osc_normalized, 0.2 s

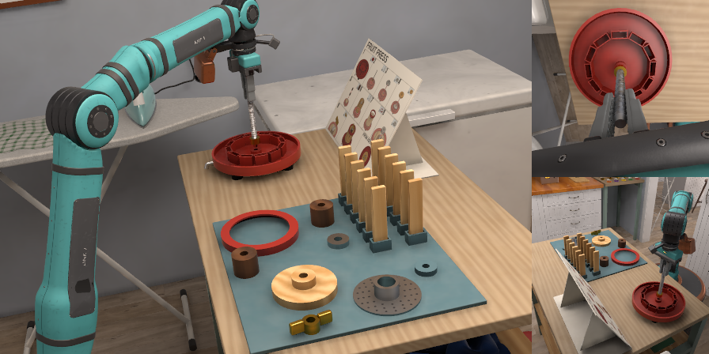R 570 542 202, 0 0 -100, 29 -96 0, 15. Base. Camera 486 -1265 820, 5 90 -43, 99 -11 -11

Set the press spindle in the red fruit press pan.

[-0.001, -0.005, -0.024, 0.000, 0.000, 0.000, 1.00, 0.000, 0.000, 0.000]
